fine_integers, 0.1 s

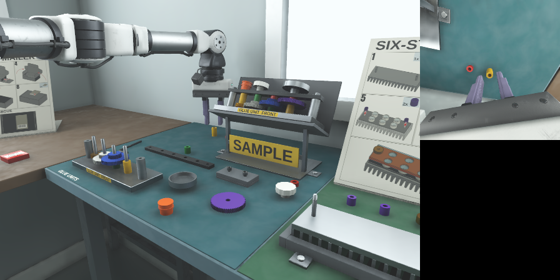R 933 -2 48, -1 1 -100, -25 97 1, 30. Base. Camera 165 -443 269, 82 49 -30, 50 -87 -4
93327,-175,4832,4015,-31093,-111,2990,0,0,0

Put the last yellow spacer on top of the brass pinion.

93392,-292,2832,4026,-31174,-64,2990,-2,-6,0
